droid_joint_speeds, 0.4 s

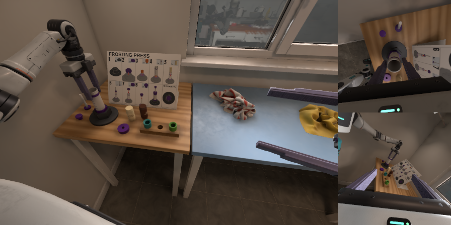R joints 21 39 4 120 -69 74 -64, 417 -119 293, 20 97 -15, 90 -12 43, 128. L joints 74 59 -49 62 -111 109 95, 502 538 150, 0 0 -100, 99 16 0, 57. Torso joints 384. Base. Camera 148 28 498, 69 25 -68, 34 -94 0

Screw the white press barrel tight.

[0.00, 0.00, 0.00, 0.00, 0.00, 0.00, 0.00, 0.00, -0.03, -0.01, 0.06, 0.00, -0.04, 0.02, 0.87, 0.61, 0.000, 0.000, 0.000, 0.000]
